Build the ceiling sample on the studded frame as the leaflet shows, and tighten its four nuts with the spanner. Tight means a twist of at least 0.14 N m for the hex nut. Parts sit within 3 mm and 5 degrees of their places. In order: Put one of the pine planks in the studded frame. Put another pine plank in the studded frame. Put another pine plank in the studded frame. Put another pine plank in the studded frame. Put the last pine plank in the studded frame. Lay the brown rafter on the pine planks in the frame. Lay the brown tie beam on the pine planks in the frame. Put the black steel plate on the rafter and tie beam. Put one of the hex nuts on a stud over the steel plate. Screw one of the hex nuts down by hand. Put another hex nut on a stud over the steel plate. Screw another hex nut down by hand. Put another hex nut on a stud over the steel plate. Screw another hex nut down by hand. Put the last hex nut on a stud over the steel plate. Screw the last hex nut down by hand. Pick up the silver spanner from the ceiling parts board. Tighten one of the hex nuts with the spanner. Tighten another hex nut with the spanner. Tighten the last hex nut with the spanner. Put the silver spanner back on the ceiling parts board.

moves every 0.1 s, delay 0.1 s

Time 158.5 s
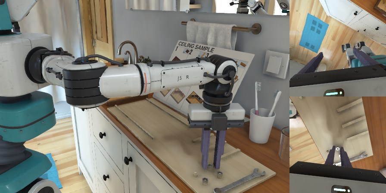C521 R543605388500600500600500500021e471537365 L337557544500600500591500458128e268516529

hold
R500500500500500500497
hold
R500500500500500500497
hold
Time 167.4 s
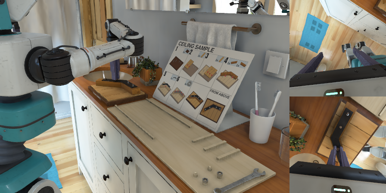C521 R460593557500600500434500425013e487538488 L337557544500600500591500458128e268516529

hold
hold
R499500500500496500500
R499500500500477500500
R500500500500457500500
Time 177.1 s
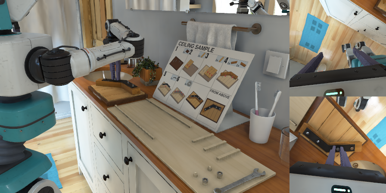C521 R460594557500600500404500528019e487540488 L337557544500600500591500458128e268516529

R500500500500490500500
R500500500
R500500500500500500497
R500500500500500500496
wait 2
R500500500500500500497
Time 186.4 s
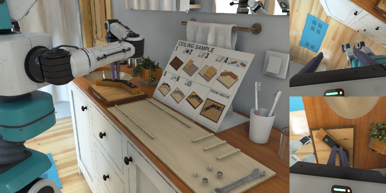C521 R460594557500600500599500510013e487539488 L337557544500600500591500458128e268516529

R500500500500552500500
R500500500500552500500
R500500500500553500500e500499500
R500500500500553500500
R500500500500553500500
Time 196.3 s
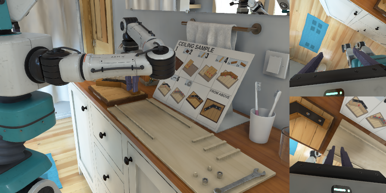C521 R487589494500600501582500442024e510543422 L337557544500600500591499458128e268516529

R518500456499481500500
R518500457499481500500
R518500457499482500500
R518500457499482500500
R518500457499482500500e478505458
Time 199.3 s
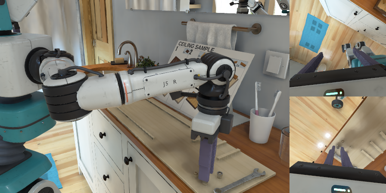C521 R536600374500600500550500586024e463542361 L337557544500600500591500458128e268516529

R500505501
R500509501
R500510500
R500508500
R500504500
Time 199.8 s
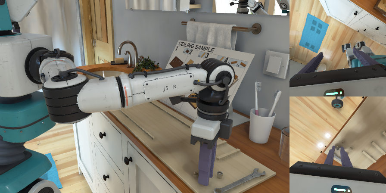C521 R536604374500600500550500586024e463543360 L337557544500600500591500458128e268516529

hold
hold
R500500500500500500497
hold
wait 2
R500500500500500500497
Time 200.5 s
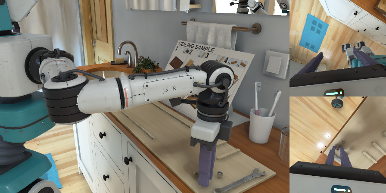C521 R536605374500600500550500586021e463543360 L337557544500600500591500458128e268516529

hold
R500500500500500500497
hold
R500500500500500500497
hold
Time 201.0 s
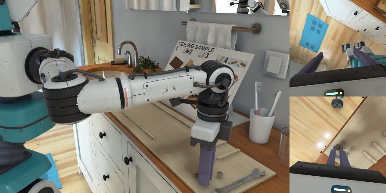C521 R536605374500600500550500586013e463543360 L337557544500600500591500458128e268516529

R500500500500500500497
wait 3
R500489500
R500477501
R498467506500498500500
R495463513500496500500
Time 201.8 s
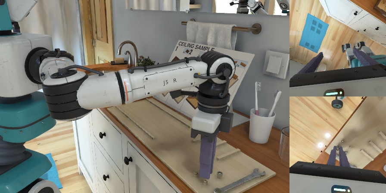C521 R536596375500600500549500587013e463540361 L337557544500600500591500458128e268516529

R490473528500492500500
R485487542500489500500
R483496548500487501500
R483499549500486501500e505492503
R483501550501486500500e507492504
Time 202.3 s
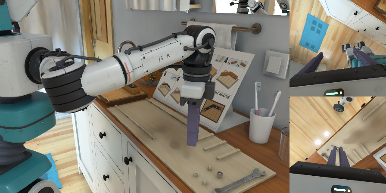C521 R529588397501600499530501595013e464536362 L337557544500600500591500458128e268516529

R482501551501486500500e512497506
R482501551501486501500
R483501550501487501500
R483500550501487501500e520490513
R482500550501486500500e522489516
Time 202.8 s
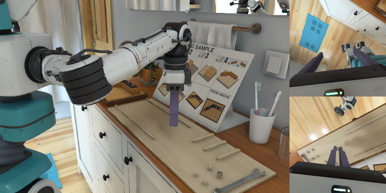C521 R519588425500600500505500600013e473533367 L337557544500600500591500458128e268516529

R482500550501486500500
R483500550501487501500
R483501550500487501500
R482501550500486500500
R482500550501486500500
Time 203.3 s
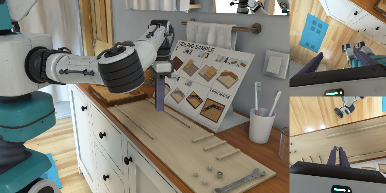C521 R509588453500600499478501598013e491535381 L337557544500600500591500458128e268516529

R483500549501486500500
R483500549501486500500
R483500550501487501500
R482500550500487501500
R482500550500486500500e518517561
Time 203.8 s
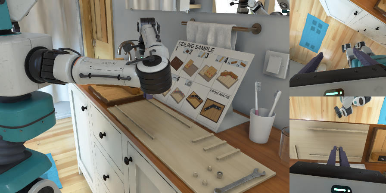C521 R499588480500600500454500589013e508547410 L337557544500600500591500458128e268516529

R483500550501486500500e511510557
R483500550501487500500e506504554
R482501550501487500500e502495551
R482500550501486500500e498488548
R482500549501486500500e495483545 Le499497499
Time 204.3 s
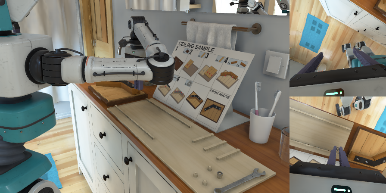C521 R490588508500600499432500573013e511547441 L337557544500600500591500458128e268516529

R483501549501486500500e491483545
R483500550501487500500e488486544
R483500550501487500500e484486545
R484500546501487500500e483491539
R486501541502489500500
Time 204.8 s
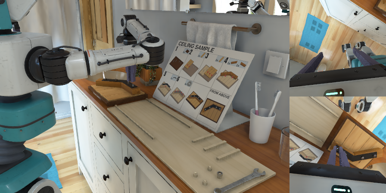C521 R480588535500600499416500554013e503539466 L337557544500600500591500458128e268516528

R491507529502492500500
R495512515501496500500
R499509505
R500503502501499500500
hold
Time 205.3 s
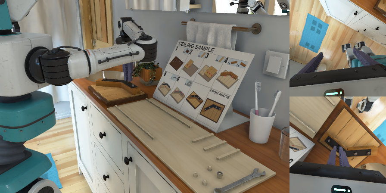C521 R478591543500600500412500547013e499540473 L337557544500600500591500458128e268516528

hold
hold
R500502499
R500503499
R500503500
R500503500
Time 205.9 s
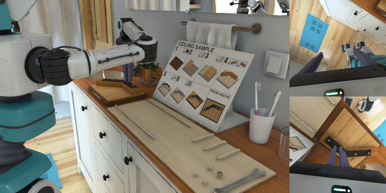C521 R477592543500600500411500546013e499540473 L337557544500600500591500458128e268516528

R500503500
R500503500
hold
R500501500
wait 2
R500501500500522500496
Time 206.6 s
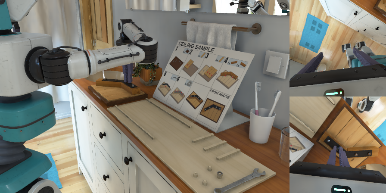C521 R477593543500600500411500546013e500541473 L337557544500600500591500458128e268516528

R500501500500543500508
R500501500500550500500e500498500
R500501500500551500500
R500501500500551500500
R500501500500550500500
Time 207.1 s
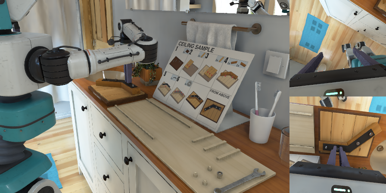C521 R477593543500600500472500596012e500541473 L337557544500600500591500458128e268516528

R500501500500550500500e500498500
R500501500500550500500
R500501500500550500500
R500501500500550500500e500499500
R500501500500550500500
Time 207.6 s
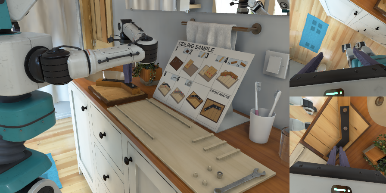C521 R477593543500600500563500578013e500540473 L337557544500600500591500458128e268516528

R500501500500550500500
R500501501500550500500e500499499
R500501501500551500500
R500501501500551500500
R500501501500550500500
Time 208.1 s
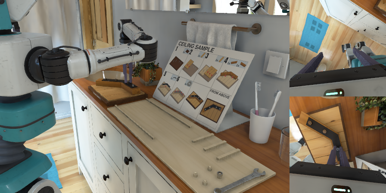C521 R477593543500600500600500492013e499540473 L337557544500600500591500458128e268516528

R500500501500550500500e500497499
R500500500500550500500
R500500500501550500500
R500500500501550500500
R500500500500550500500e500498500
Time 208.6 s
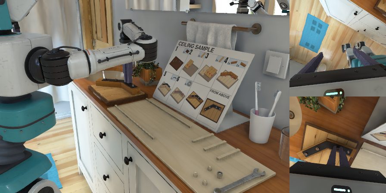C521 R477593543500600500551500414013e500540472 L337557544500600500591500458128e268516528

R500500500500550500500
R500500500500550500500
R501500500500550500500e500499500
R501500500500551500500
R501500500500548500510
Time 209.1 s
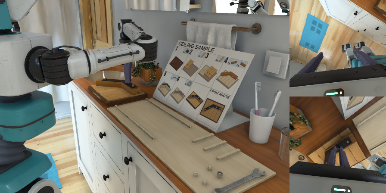C521 R477593543500600500459500409013e500539472 L337557544500600500591500458128e268516528

R500500500500529500506
R500500500500510500500
R500500500
R500500500500496500500
R500500500500478500500e500496499
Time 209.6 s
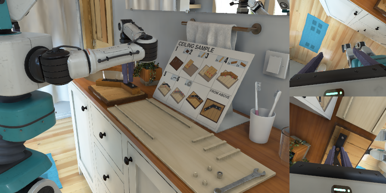C521 R477593543500600500430500429019e500540473 L337557544500600500591500458128e268516528

R500500500500460500500
R500500500500452500500
R500500500500450500500
R500500500500450500500
R500500500500450500500e500499500
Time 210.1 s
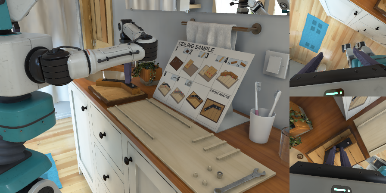C521 R478593543500600500501500400019e500540472 L337557544500600500591500458128e268516528

R500500500500450500500
R500500500500451500500
R500501500500451500500
R500500500500450500500e500499500
R500500500500450500500
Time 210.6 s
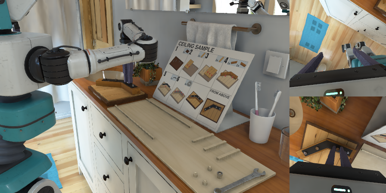C521 R478593543500600500582500443019e500540472 L337557544500600500591500458128e268516528

R500500500500450500500
R500500500500451500500
R500500500500451500500e500499499
R500500500500450499500
R500500500500450499500
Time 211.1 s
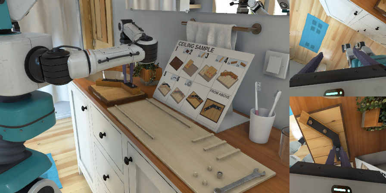C521 R478594543500600500594500533019e500540472 L337557544500600500591500458128e268516528

R500500500500450500500
R500500500500451500500e500500501
R500500500500451500500
R500500500500450500500
R500501500500450500500e500500500
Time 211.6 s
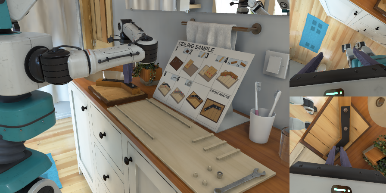C521 R477593543500600500527500596019e500541473 L337557544500600500591500458128e268516528

R500500501500454500500
R500499500500472500500
R500500500500490500500
R500500500
R500500500500500500497
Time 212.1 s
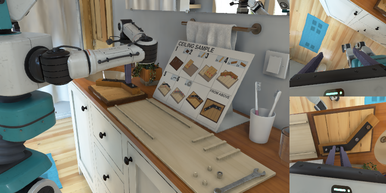C521 R477593543500600500473500596019e500541473 L337557544500600500591500458128e268516528

R500500500500501500496
hold
R500500500500500500497
hold
hold
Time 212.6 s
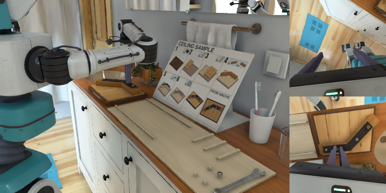C521 R477593543500600500474500597013e499541473 L337557544500600500591500458128e268516528

hold
hold
R500500500500521500500
R500500500500542500500e500496499
R500500500500549500500
R500500500500550500500
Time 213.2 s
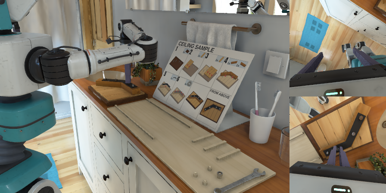C521 R477593543500600500524500597013e500540473 L337557544500600500591500458128e268516528

R500500500500550500500
R500500500500550500500
R500500500500550500500
R500500500500550500500e500497500
R500500500500549500500
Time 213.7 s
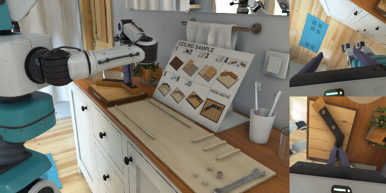C521 R477594543500600500593500537013e500540473 L337557544500600500591500458128e268516528

R500500500500549500500
R500500500500550500500
R500500500500550500500e500497500
R500500500500550500500
R500500500500550500500
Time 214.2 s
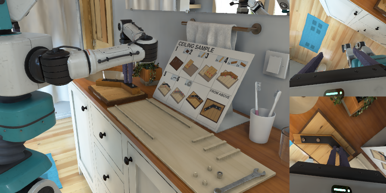C521 R477594543500600500584500445013e500540472 L337557544500600500591500458128e268516528

R500500500500549500500
R500500500500549500500e500497499
R500500500500550500500
R500500500500550500500
R500500500500550500500
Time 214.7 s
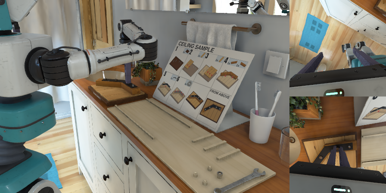C521 R477594543500600500504500400013e500539472 L337557544500600500591500458128e268516528

R500500500500550500500
R500500500500549500500e500497500
R500500500500546500506
R500500500500529500500
hold
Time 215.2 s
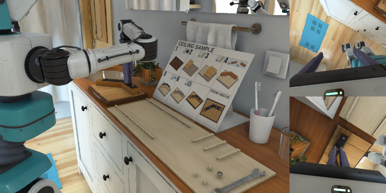C521 R477594543500600500430500429013e500539472 L337557544500600500591500458128e268516528

hold
R500500500500496500500
R500500500500478500500
R500500500500458500500
R500500500500449500500e500499500
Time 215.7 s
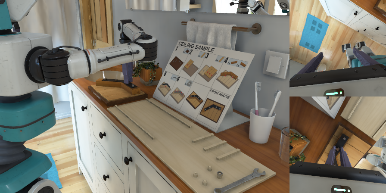C521 R477594543500600500456500410019e500540473 L337557544500600500591500458128e268516528

R500500500500447500500
R501499500500447500500
R501500500500447500500
R500500500500448500500e500500500
R499500500500448500500
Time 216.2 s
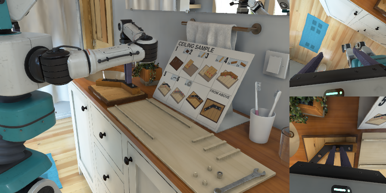C521 R478594543500600500553500415019e500540472 L337557544500600500591500458128e268516528

R500500500500447500500
R500500500500447500500e500499500
R500500500500448500500
R500500500500448500500
R500501500500447500500
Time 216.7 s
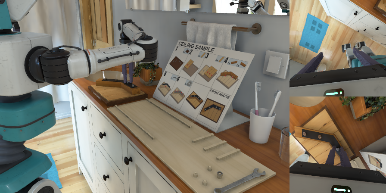C521 R477594543500600500600500499019e500540472 L337557544500600500591500458128e268516528

R500500500500447500500e499498502
R500500500500448499500
R500500500500448499500
R500500500500447500500
R500500500500447500500
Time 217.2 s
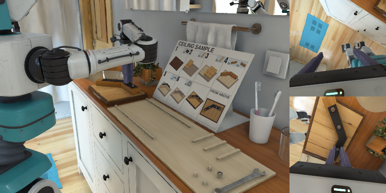C521 R477594543500600500554500584019e500541473 L337557544500600500591500458128e268516528

R500500500500448500500e500498500
R500500500500448500500
R500500500500447500500
R500501500500447500500
R500500500500448500500e500499500
